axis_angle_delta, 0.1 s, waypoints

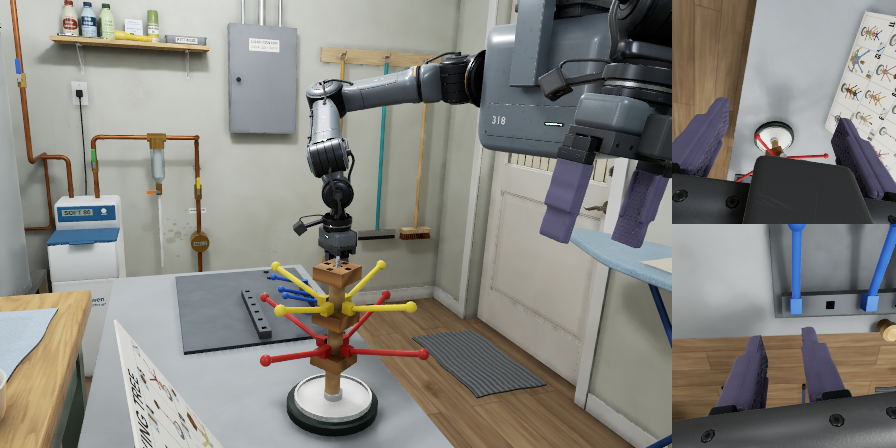R 379 -251 137, -2 1 -100, -9 -100 0, 32. L 521 413 434, 12 -9 -99, 98 -15 13, 94. Base. Camera 996 673 550, -54 -81 -24, -84 54 4

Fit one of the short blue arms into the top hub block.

right position: -1.4 -1.3 -3.7; rotation: 0.07 0.39 -0.92 8.7
left position: 0.0 0.0 0.0; rotation: -0.99 -0.04 0.11 0.4
base: 0.0 0.0 0.0
